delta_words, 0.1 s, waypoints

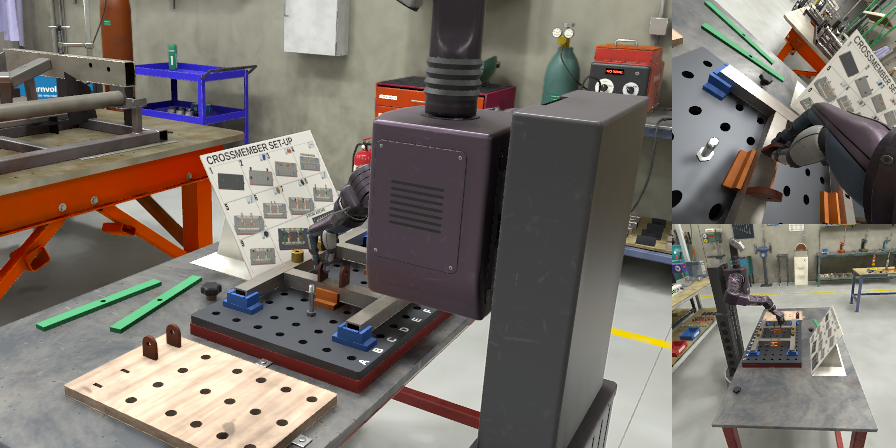R -11 498 1290, -1 100 0, -75 -1 66, 3, tips 12 30 106, 20 45 106, 5 47 105, -9 36 47, -18 35 42. Base. Camera 588, 1 31 95, 100 -3 0

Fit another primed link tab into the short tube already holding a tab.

R down 2 tipaway 0 open 9t500494499i499507500m500507500r500500501l501499501 B499500500
